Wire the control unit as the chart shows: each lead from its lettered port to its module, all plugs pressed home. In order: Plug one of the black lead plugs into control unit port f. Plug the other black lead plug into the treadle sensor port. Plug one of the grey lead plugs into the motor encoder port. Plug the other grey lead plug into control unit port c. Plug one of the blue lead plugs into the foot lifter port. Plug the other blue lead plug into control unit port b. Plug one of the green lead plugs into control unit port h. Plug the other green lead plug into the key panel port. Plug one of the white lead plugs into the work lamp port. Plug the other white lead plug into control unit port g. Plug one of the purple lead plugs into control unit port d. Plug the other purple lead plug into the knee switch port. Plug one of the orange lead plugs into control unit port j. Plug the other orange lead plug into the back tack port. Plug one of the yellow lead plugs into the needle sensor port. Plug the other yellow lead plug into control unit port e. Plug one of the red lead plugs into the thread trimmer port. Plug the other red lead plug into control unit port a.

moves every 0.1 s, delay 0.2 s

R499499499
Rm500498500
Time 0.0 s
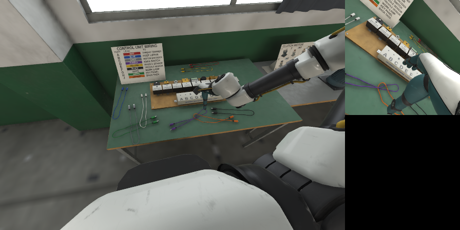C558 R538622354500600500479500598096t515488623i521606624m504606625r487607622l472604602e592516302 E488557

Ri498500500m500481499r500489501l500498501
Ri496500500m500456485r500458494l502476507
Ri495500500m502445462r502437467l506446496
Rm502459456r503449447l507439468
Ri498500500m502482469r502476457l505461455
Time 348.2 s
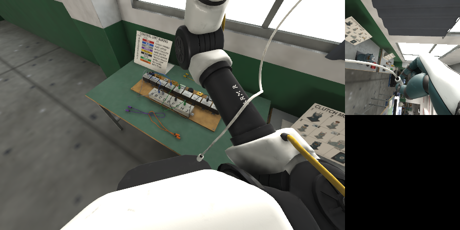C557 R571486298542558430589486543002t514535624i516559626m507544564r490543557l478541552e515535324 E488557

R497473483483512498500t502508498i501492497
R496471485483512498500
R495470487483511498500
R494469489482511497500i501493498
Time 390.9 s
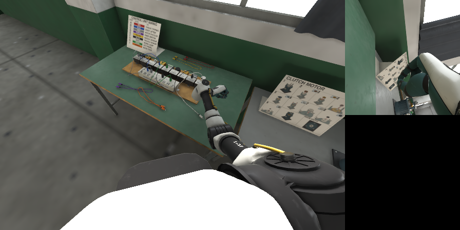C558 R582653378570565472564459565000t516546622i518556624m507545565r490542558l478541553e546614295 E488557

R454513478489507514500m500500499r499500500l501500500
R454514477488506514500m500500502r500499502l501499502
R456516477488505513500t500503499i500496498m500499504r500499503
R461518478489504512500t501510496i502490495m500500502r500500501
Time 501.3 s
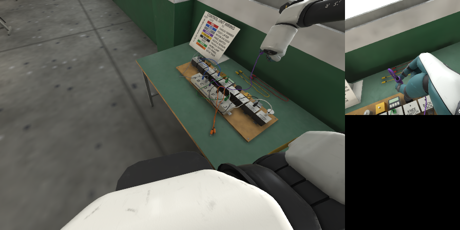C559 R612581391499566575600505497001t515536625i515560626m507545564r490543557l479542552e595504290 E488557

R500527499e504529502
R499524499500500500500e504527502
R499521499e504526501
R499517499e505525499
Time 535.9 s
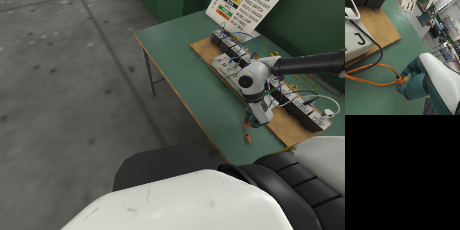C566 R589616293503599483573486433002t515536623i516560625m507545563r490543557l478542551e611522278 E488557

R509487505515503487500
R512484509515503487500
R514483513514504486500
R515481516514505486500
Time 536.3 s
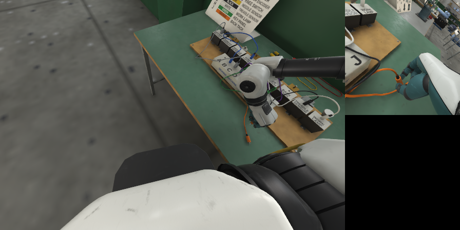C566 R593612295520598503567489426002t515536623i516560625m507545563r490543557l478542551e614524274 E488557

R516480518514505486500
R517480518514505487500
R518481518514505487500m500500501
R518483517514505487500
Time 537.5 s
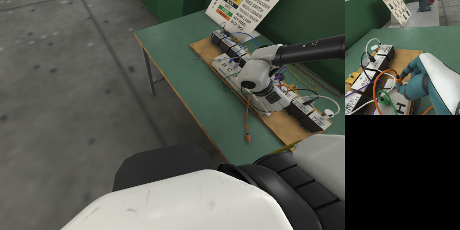C566 R612602314562569537551500414002t515536624i516560625m507545564r490543557l478542551e604513284 E488557

hold
hold
R500495502499500499500
R501493505
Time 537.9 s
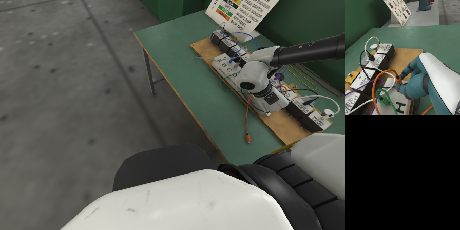C566 R611603314562569537551500414002t515536624i516560625m507545564r490543557l478542551e604513284 E488557

R503493508498500498500
R505496511498500498500
R507500515498500497500
R508503517
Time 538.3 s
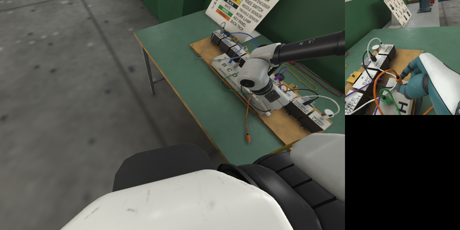C566 R612601316563569536551498414002t515536624i516560625m507545564r490543557l478542551e601511287 E488557

R505507511499500499500
R502509503
R500509499
R499508499
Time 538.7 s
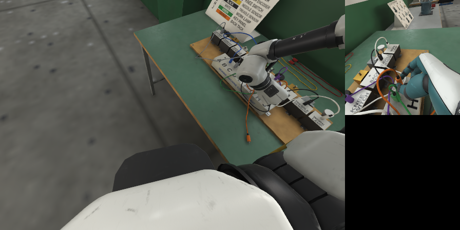C566 R615604321565568534551495414002t515536624i516560625m507545564r490543557l478542551e596511292 E488557

R499505499
R500502499
R503500498t500506498i501491498
R506500496t500505498i501493498m500500499
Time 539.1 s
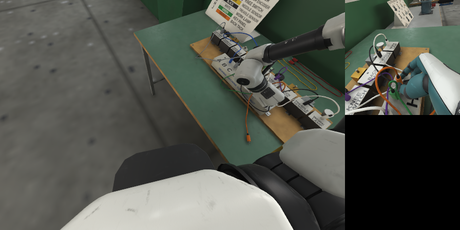C566 R615607321564568534551495414001t515537624i515561625m507545564r490543557l478542551e594513294 E488557

R508499494
R509499493i501493498
R509498494t500508498i501492498
R508498494t500506498i501493498
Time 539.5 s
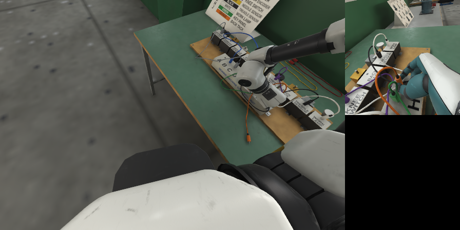C566 R618607320564568534551495414002t515536624i516560625m507545563r490543557l478542551e599515290 E488557

R508498494t500507498
R508499494t501506498
Rm500500501
R501498497
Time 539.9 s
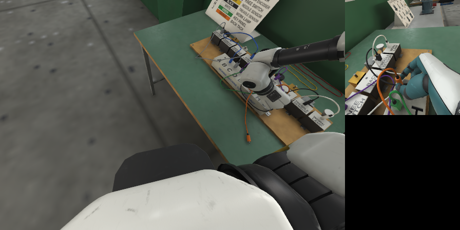C566 R622607318564569534551495414002t515536624i516560625m507545563r490543557l478542551e606518285 E488557

R500492499t500508498i501492498
R500486499t500507498i501494498
R499482499
R497482498
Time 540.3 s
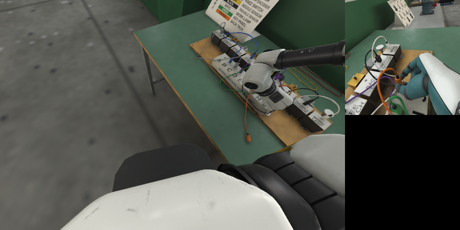C566 R623606317564569534551495414002t515536624i516560625m507545564r490543557l478542551e608519281 E488557

R488485495
R478491492
R472497491
R473502491500500499500i501493498
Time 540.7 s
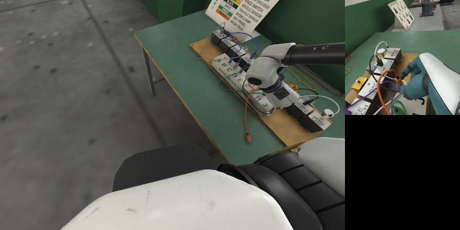C566 R618600316564569534551495414002t515536624i516560625m507545564r490543557l478542551e608517280 E488557

R482506493t501509498i501491498
R493507496t502511497i502489497m500500499r500500499
R499505498t502509497i502491497
Rt501506498i501493498
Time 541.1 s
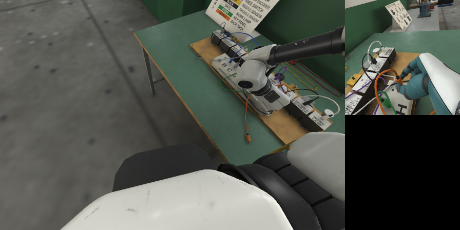C566 R611602314565568534551494414002t515536624i516560625m507545564r490543557l478542551e599511289 E488557

hold
Ri500494498m499500501
Rr500500501
R501499501
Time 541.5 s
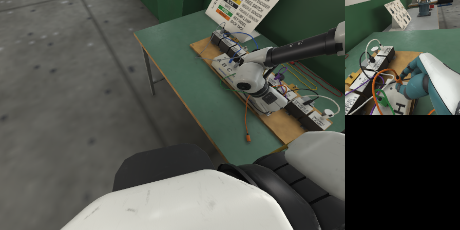C566 R611603314565568534551495414002t515536624i516560625m507545563r490543556l478542551e598511289 E488557

R505500504
R509502507500500499500
R511503509500500498500
R509503509
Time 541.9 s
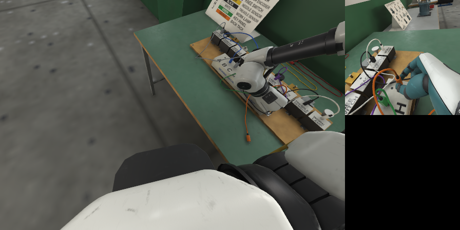C566 R613603315565568534551495414002t515536624i516560625m506545564r490543557l478542551e599512290 E488557

R507502507
R504502504501500499500
R502502501
R501502500
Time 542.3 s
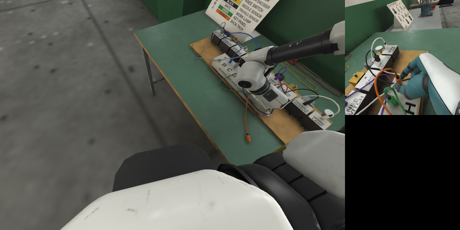C566 R617605318566567534551494414002t515536624i516560625m506545564r490543557l478542551e598513291 E488557

R500502499
R499502499
R499502499
hold
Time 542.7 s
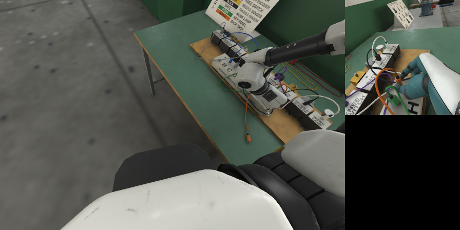C566 R617607319567566534551494414002t515536624i516560625m506545564r490543557l478542551e597514293 E488557

R499500499
hold
hold
Rt501507498i501493498
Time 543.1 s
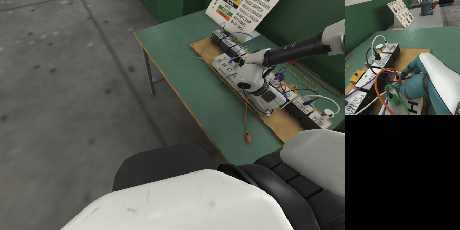C566 R617608319567566534551494414002t515536624i516560625m506545564r490543557l478542551e596514294 E488557

R500499499t501509497i501491497r500500499
Rt502510497i502489497m500500499
Rt501513495i502486495
Rt502515495i503484495
